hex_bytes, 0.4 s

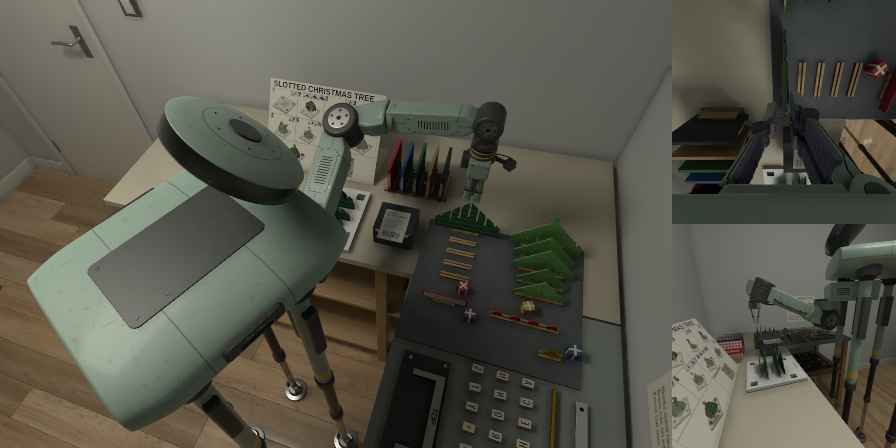R 302 913 829, -1 100 0, -34 0 -94, 14. Base. Camera 1097, -7 77 63, 100 9 0

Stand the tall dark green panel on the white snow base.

81B804811800800800E21800800800
